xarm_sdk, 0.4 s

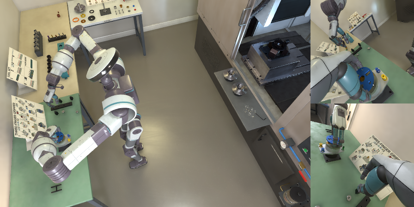R 543 -270 191, 0 1 -100, 83 56 0, 7, tips 21 38 153, 24 77 155, 9 54 93. L 550 29 155, 3 1 -100, 15 99 1, 86, tips 22 -5 153, 30 -111 155, 6 -111 155. Base. Camera -76 993 1805, -11 -52 -84, -96 28 -5
right.set_servo_cartesian([543.3, -270.3, 191.3, 179.9, -0.5, 123.8])
right.set_gripper_position(51)
right.move_thumb(21.1, 38.4, 153.3)
right.move_index(23.7, 77.4, 154.7)
right.move_middle(8.7, 54.5, 92.8)
left.set_servo_cartesian([549.8, 29.1, 155.5, 179.2, 1.5, 171.2])
left.set_gripper_position(613)
left.move_thumb(21.7, -5.1, 153.5)
left.move_index(30.1, -111.5, 154.7)
left.move_middle(6.0, -111.2, 154.7)
base.move(0.0, 0.0, 0.0)

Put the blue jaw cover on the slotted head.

right.set_servo_cartesian([543.5, -270.7, 191.3, 179.9, -0.5, 123.8])
right.set_gripper_position(52)
right.move_thumb(21.2, 38.3, 153.3)
right.move_middle(8.7, 54.4, 92.4)
left.set_servo_cartesian([550.2, 29.2, 148.0, 179.1, 1.5, 171.2])
left.set_gripper_position(508)
left.move_thumb(22.5, -17.5, 154.1)
left.move_index(29.9, -104.2, 155.0)
left.move_middle(6.1, -106.8, 154.6)
base.move(0.0, 0.1, 0.0)
